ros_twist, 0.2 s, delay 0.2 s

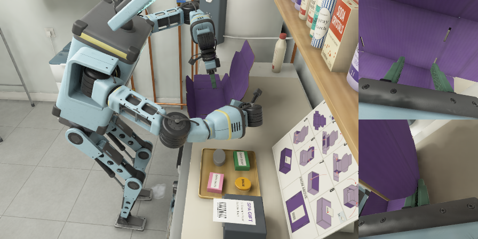R 580 -47 921, -25 90 -36, 92 10 -37, 2. L 483 114 926, 21 -11 -97, -9 99 -14, 58. Base. Camera 473 -1098 1631, -11 79 -61, 99 11 -3

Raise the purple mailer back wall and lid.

right_twist: {linear: {x: 0.056, y: -0.020, z: -0.001}, angular: {x: 0.00, y: 0.01, z: -0.20}}
right_gripper: {position: 0.000}
left_twist: {linear: {x: 0.000, y: 0.232, z: -0.002}, angular: {x: -0.59, y: 0.31, z: -0.26}}
left_gripper: {position: 0.020}
cmd_vel: {linear: {x: 0.000, y: 0.000}, angular: {z: 0.00}}
